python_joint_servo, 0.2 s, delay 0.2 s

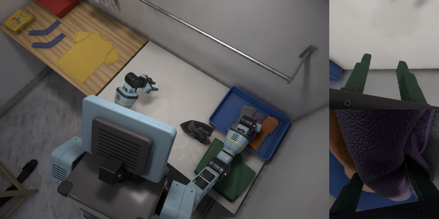R joints 67 24 -2 53 -5 -75 -3, 649 -562 61, 31 -46 -83, 23 89 -40, 66. L joints 63 3 -9 88 29 -97 -25, 634 131 168, 41 -40 -82, 69 72 0, 40. Torso joints 448. Base. Camera 150 -195 1267, 30 17 -94, 39 -92 -5
right.servo_j([1.166, 0.420, -0.027, 0.921, -0.082, -1.303, -0.053])
right.gripper.move(0.066)
left.servo_j([1.100, 0.047, -0.165, 1.528, 0.498, -1.690, -0.435])
left.gripper.move(0.040)
torso.move(0.448)
base.move(0.000, 0.000, 0.000)

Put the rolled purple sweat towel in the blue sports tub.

right.servo_j([1.137, 0.420, -0.021, 1.028, -0.078, -1.384, -0.054])
left.servo_j([1.099, 0.047, -0.165, 1.529, 0.498, -1.690, -0.435])
